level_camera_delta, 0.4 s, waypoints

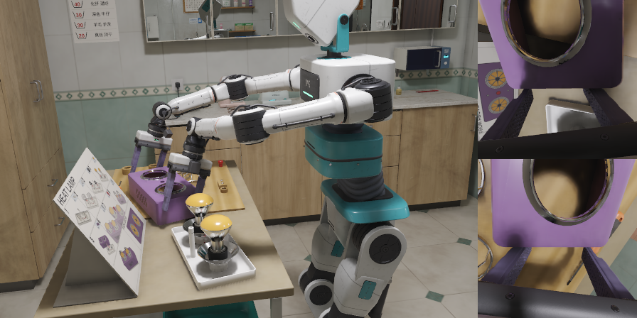R -382 565 1621, -33 94 -10, -82 -34 -47, 85. L -208 567 1301, -28 94 -22, 83 35 43, 85. Base. Camera 625, -1 30 95, 100 4 0

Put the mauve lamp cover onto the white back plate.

R506500489 L494500511 B500500500
